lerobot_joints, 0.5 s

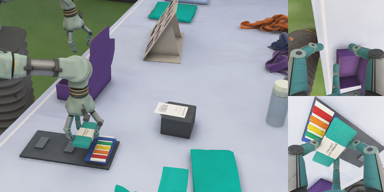R joints 107 65 -118 83 -109 94 0, 489 -497 880, 0 0 -100, -97 23 0, 63, tips 0 -48 147, 30 19 146, -29 18 145. L joints 100 34 -97 123 -126 102 67, 441 121 925, 18 0 -98, 97 17 17, 70, tips 0 43 145, 37 -22 146, -37 -21 145. Torso joints 307. Base. Camera 594 -1567 1656, 8 86 -51, 100 -8 3
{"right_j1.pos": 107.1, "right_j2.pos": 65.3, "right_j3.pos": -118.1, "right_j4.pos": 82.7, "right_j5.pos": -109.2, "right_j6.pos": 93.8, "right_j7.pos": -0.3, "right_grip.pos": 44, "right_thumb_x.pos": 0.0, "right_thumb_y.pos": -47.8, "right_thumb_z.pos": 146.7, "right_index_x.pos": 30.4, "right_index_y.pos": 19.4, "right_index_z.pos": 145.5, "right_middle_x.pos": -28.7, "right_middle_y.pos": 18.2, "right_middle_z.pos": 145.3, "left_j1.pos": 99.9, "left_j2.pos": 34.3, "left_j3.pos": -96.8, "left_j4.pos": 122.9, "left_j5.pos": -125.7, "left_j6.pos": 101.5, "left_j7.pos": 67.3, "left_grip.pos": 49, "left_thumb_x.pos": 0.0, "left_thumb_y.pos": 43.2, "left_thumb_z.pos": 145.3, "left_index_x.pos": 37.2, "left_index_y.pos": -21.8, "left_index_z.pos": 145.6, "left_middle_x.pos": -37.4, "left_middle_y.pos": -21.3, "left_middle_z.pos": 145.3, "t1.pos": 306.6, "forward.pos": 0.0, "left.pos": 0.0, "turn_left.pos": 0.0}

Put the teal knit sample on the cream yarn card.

{"right_j1.pos": 100.8, "right_j2.pos": 56.6, "right_j3.pos": -116.9, "right_j4.pos": 65.3, "right_j5.pos": -103.6, "right_j6.pos": 90.8, "right_j7.pos": -6.7, "right_grip.pos": 34, "right_thumb_x.pos": 0.0, "right_thumb_y.pos": -29.8, "right_thumb_z.pos": 143.7, "right_index_x.pos": 28.4, "right_index_y.pos": 6.4, "right_index_z.pos": 143.5, "right_middle_x.pos": -28.7, "right_middle_y.pos": 7.3, "right_middle_z.pos": 144.3, "left_j1.pos": 100.0, "left_j2.pos": 34.2, "left_j3.pos": -96.7, "left_j4.pos": 123.1, "left_j5.pos": -125.7, "left_j6.pos": 101.6, "left_j7.pos": 67.5, "left_grip.pos": 49, "left_thumb_x.pos": 0.0, "left_thumb_y.pos": 43.1, "left_thumb_z.pos": 145.3, "left_index_x.pos": 37.2, "left_index_y.pos": -22.0, "left_index_z.pos": 145.2, "left_middle_x.pos": -37.5, "left_middle_y.pos": -21.1, "left_middle_z.pos": 145.0, "t1.pos": 306.3, "forward.pos": 0.1, "left.pos": -0.1, "turn_left.pos": 0.0}
